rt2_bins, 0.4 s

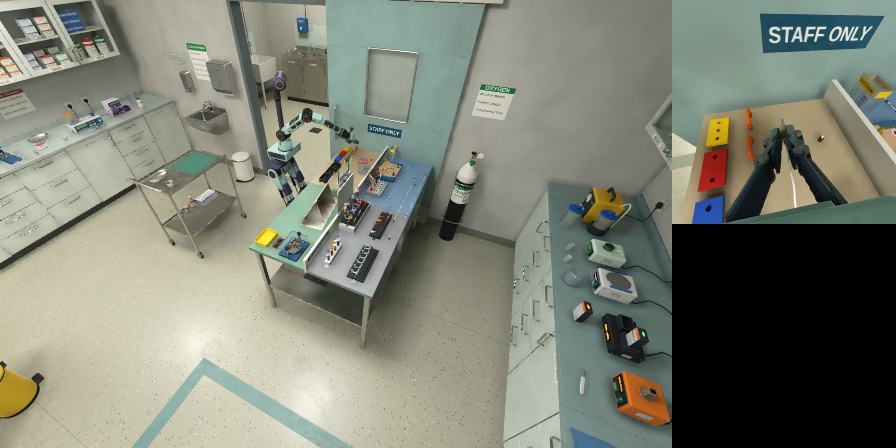R 632 357 1043, 22 72 -65, 96 -6 26, 10. Base. Camera 1591 -2089 2427, -32 65 -69, 90 43 -2

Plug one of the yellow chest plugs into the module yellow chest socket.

0 123 91 189 118 73 120 255 128 128 128
